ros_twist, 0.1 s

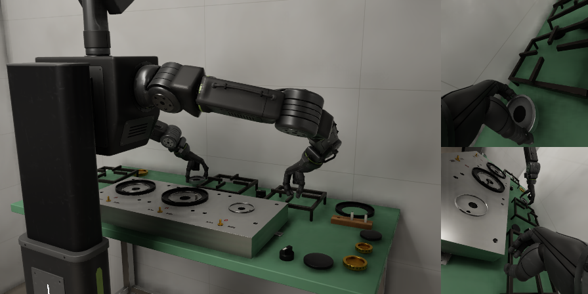R 424 -410 95, -2 1 -100, 42 91 0, 18, tips 13 24 104, 20 55 105, 5 55 105, -8 34 55, -18 33 50. L 575 38 41, 0 0 -100, -87 50 0, 65, tips 13 1 105, 20 -77 106, 5 -77 105, -8 -34 53, -18 -33 48. Base. Camera -738 -784 521, 86 47 -22, 48 -88 -1

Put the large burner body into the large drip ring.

right_twist: {linear: {x: 0.050, y: -0.143, z: -0.015}, angular: {x: 0.06, y: 0.01, z: -0.71}}
right_gripper: {position: 0.019}
right_thumb: {thumb_x: 0.000, thumb_y: 0.000, thumb_z: 0.000}
right_index: {index_x: 0.000, index_y: 0.000, index_z: 0.000}
right_middle: {middle_x: 0.000, middle_y: 0.000, middle_z: 0.000}
right_ring: {ring_x: 0.000, ring_y: 0.000, ring_z: 0.000}
right_little: {little_x: 0.000, little_y: 0.000, little_z: 0.000}
left_twist: {linear: {x: 0.000, y: 0.000, z: 0.000}, angular: {x: 0.00, y: 0.00, z: 0.00}}
left_gripper: {position: 0.050}
left_thumb: {thumb_x: 0.000, thumb_y: 0.000, thumb_z: 0.000}
left_index: {index_x: -0.001, index_y: 0.008, index_z: -0.010}
left_middle: {middle_x: -0.001, middle_y: 0.012, middle_z: -0.001}
left_ring: {ring_x: 0.000, ring_y: 0.000, ring_z: -0.012}
left_little: {little_x: 0.008, little_y: -0.001, little_z: -0.017}
cmd_vel: {linear: {x: 0.000, y: 0.000}, angular: {z: 0.00}}
